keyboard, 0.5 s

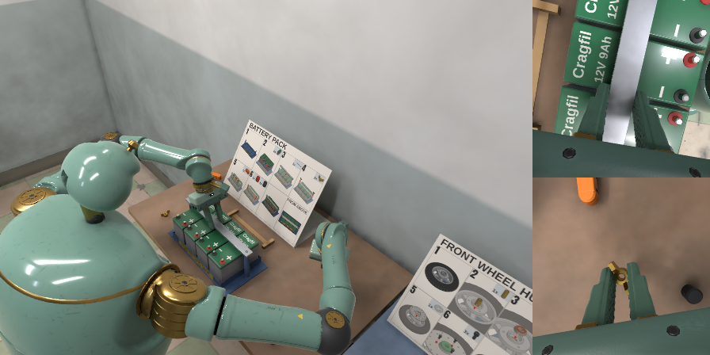R 213 970 773, 10 95 30, 94 0 -33, 14. L -145 895 883, 23 94 -26, -75 0 -66, 25. Base. Camera 1800, 1 62 78, 100 -2 0

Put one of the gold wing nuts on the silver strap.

R> r7 x14 L> x10
